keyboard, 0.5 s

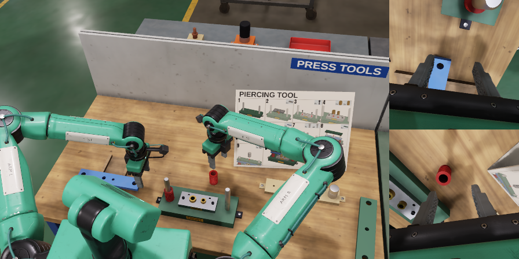R 19 1113 910, 1 100 0, 66 -1 75, 56. L -246 1115 849, 0 100 0, -22 0 -98, 63. Base. Camera 1231, -4 72 69, 100 6 0

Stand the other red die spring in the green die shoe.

R> a16 f27 s6 L> a107 f17 w45 e1 z4
